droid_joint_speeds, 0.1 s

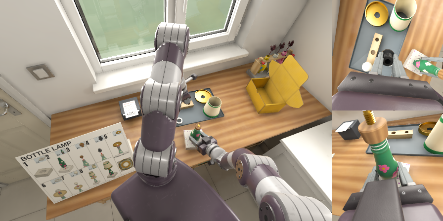R joints -42 58 63 43 -46 -50 13, 362 246 71, 15 87 -47, 99 -17 0, 55. L joints 39 41 15 106 78 17 47, 432 412 182, 37 -7 -93, -30 -95 -4, 27. Torso joints 903. Base. Head 50 56. Camera -12 58 897, 36 43 -83, 77 -64 0

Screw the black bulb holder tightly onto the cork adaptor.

[0.00, 0.00, 0.00, 0.00, 0.00, 0.00, 0.00, 0.55, -0.25, -0.68, -0.01, 0.77, 0.32, -0.02, 0.45, 0.79, 0.000, 0.000, 0.000, 0.00, 0.00, 0.00]
